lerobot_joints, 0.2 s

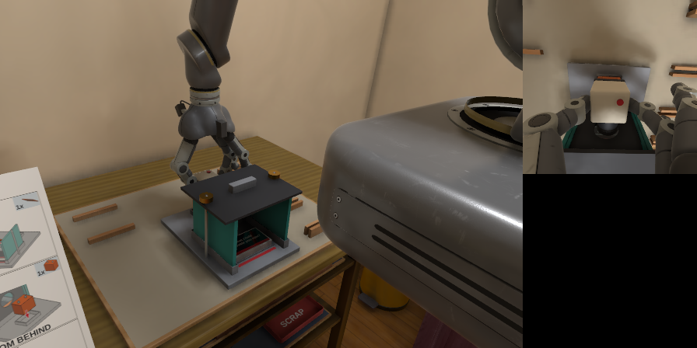R joints -4 53 -5 99 -4 34 75, 608 1 118, -2 -2 -100, 7 -100 2, 48, tips 0 -38 175, 30 100 174, 0 34 177, -30 94 176. Torso joints 975. Base. Camera -20 363 504, 69 -57 -45, -61 -79 7
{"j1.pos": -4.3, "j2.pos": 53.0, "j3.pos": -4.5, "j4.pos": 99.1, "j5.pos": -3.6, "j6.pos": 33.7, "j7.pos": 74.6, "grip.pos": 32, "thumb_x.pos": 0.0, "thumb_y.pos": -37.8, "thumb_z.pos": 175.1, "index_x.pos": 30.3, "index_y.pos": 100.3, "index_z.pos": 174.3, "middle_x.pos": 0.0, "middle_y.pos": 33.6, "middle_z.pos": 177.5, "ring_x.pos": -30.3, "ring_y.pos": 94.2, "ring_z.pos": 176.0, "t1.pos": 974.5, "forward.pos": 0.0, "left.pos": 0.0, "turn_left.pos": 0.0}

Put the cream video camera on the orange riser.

{"j1.pos": -4.0, "j2.pos": 53.4, "j3.pos": -4.2, "j4.pos": 98.9, "j5.pos": -4.0, "j6.pos": 33.3, "j7.pos": 75.1, "grip.pos": 22, "thumb_x.pos": 0.0, "thumb_y.pos": -13.4, "thumb_z.pos": 168.1, "index_x.pos": 30.3, "index_y.pos": 99.9, "index_z.pos": 174.6, "middle_x.pos": 0.0, "middle_y.pos": -2.6, "middle_z.pos": 164.4, "ring_x.pos": -30.3, "ring_y.pos": 94.3, "ring_z.pos": 175.9, "t1.pos": 974.6, "forward.pos": 0.0, "left.pos": 0.0, "turn_left.pos": 0.0}
